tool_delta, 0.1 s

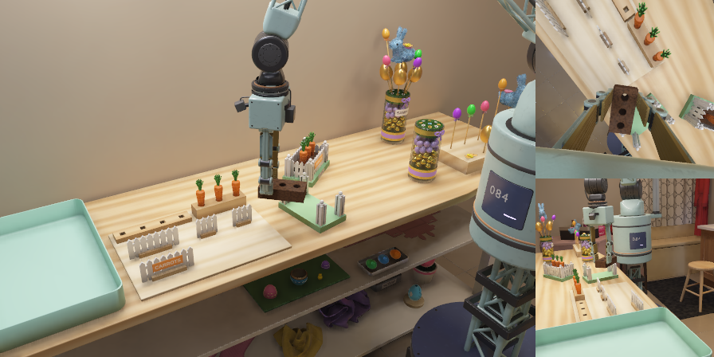R 1 635 1154, -1 100 -1, 20 1 98, 57. Base. Camera 1543, 0 48 88, 100 0 0

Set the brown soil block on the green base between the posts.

R481525497500499519495 B500500500
